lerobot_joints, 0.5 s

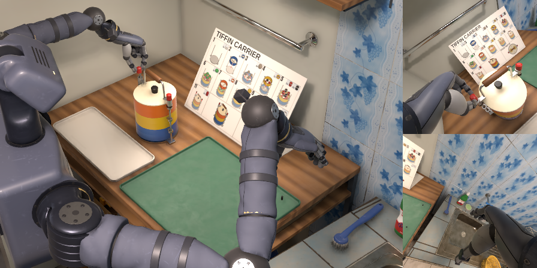R joints 84 46 -53 104 -117 99 -134, 569 -228 392, 0 0 -100, 100 0 0, 96, tips 15 -12 123, 21 106 124, 4 106 125, -13 107 122, -28 104 102. L joints 60 86 -63 78 106 -49 -12, 528 572 218, 6 -17 -98, -100 -1 -5, 4, tips 17 -33 125, 16 -60 125, 7 -45 63, -10 -43 56, -22 -41 51. Torso joints 712. Base. Camera -93 -1064 1332, 36 69 -63, 88 -47 -1
{"right_j1.pos": 84.2, "right_j2.pos": 46.4, "right_j3.pos": -53.2, "right_j4.pos": 104.4, "right_j5.pos": -116.7, "right_j6.pos": 99.2, "right_j7.pos": -133.6, "right_grip.pos": 100, "right_thumb_x.pos": 15.0, "right_thumb_y.pos": -12.0, "right_thumb_z.pos": 123.1, "right_index_x.pos": 21.1, "right_index_y.pos": 105.6, "right_index_z.pos": 124.2, "right_middle_x.pos": 4.0, "right_middle_y.pos": 106.3, "right_middle_z.pos": 125.3, "right_ring_x.pos": -12.5, "right_ring_y.pos": 106.7, "right_ring_z.pos": 121.6, "right_little_x.pos": -28.1, "right_little_y.pos": 104.4, "right_little_z.pos": 102.2, "left_j1.pos": 59.9, "left_j2.pos": 86.0, "left_j3.pos": -62.8, "left_j4.pos": 77.9, "left_j5.pos": 105.8, "left_j6.pos": -48.7, "left_j7.pos": -11.6, "left_grip.pos": 4, "left_thumb_x.pos": 16.5, "left_thumb_y.pos": -33.1, "left_thumb_z.pos": 124.6, "left_index_x.pos": 16.0, "left_index_y.pos": -59.6, "left_index_z.pos": 125.4, "left_middle_x.pos": 6.6, "left_middle_y.pos": -45.0, "left_middle_z.pos": 63.1, "left_ring_x.pos": -10.3, "left_ring_y.pos": -42.8, "left_ring_z.pos": 56.2, "left_little_x.pos": -21.8, "left_little_y.pos": -41.3, "left_little_z.pos": 51.2, "t1.pos": 711.8, "forward.pos": 0.0, "left.pos": 0.0, "turn_left.pos": 0.0}

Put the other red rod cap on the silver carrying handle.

{"right_j1.pos": 84.2, "right_j2.pos": 46.4, "right_j3.pos": -53.2, "right_j4.pos": 104.4, "right_j5.pos": -116.7, "right_j6.pos": 99.2, "right_j7.pos": -133.6, "right_grip.pos": 100, "right_thumb_x.pos": 14.9, "right_thumb_y.pos": -12.0, "right_thumb_z.pos": 123.1, "right_index_x.pos": 21.1, "right_index_y.pos": 105.6, "right_index_z.pos": 124.3, "right_middle_x.pos": 3.9, "right_middle_y.pos": 106.3, "right_middle_z.pos": 125.3, "right_ring_x.pos": -12.6, "right_ring_y.pos": 106.7, "right_ring_z.pos": 121.6, "right_little_x.pos": -28.2, "right_little_y.pos": 104.3, "right_little_z.pos": 102.2, "left_j1.pos": 58.7, "left_j2.pos": 85.0, "left_j3.pos": -63.1, "left_j4.pos": 76.5, "left_j5.pos": 107.0, "left_j6.pos": -47.6, "left_j7.pos": -13.7, "left_grip.pos": 0, "left_thumb_x.pos": 18.3, "left_thumb_y.pos": -46.1, "left_thumb_z.pos": 121.0, "left_index_x.pos": 17.4, "left_index_y.pos": -47.4, "left_index_z.pos": 120.9, "left_middle_x.pos": 6.6, "left_middle_y.pos": -45.0, "left_middle_z.pos": 63.0, "left_ring_x.pos": -10.6, "left_ring_y.pos": -42.5, "left_ring_z.pos": 55.7, "left_little_x.pos": -21.2, "left_little_y.pos": -40.6, "left_little_z.pos": 51.4, "t1.pos": 711.8, "forward.pos": 0.0, "left.pos": 0.1, "turn_left.pos": 0.0}
